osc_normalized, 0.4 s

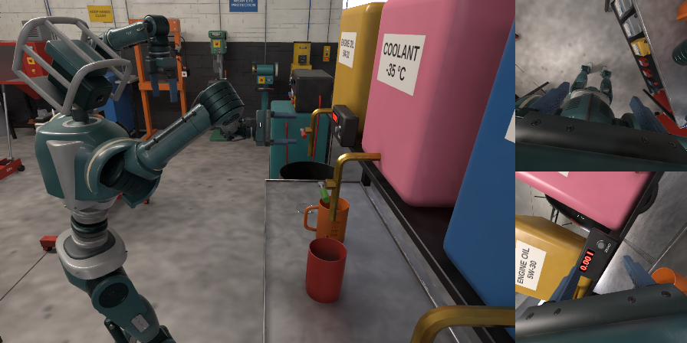R 550 -354 450, 69 -72 0, -46 -45 -77, 79. L 288 -13 542, 0 0 -100, 0 -100 0, 110. Camera -202 -979 744, 63 66 -42, 73 -69 0

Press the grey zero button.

[-0.009, 0.006, 0.000, -0.002, 0.000, 0.005, -1.00, 0.000, 0.000, 0.000, 0.000, 0.000, 0.000, -1.00]
